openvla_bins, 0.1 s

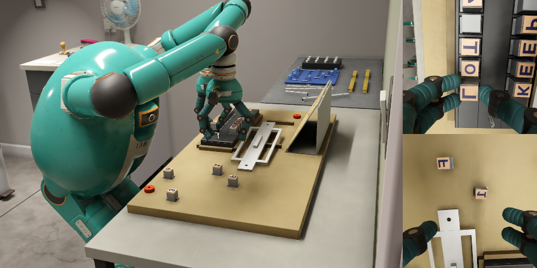R 61 1 1137, 5 93 37, -94 -9 34, 68, tips 0 -43 143, 12 42 144, -12 42 144. L 38 -39 1368, 9 91 42, 93 8 -37, 16, tips 0 17 145, 12 -17 146, -12 -17 146. Base. Camera 539, -6 -93 -36

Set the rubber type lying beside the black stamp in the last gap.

128 128 128 128 128 128 138 128 128 128 128 128 128 128 128 128 128 131 129 128 129 129 3 128 128 128 128 128 128 128 128 128 128 128 128
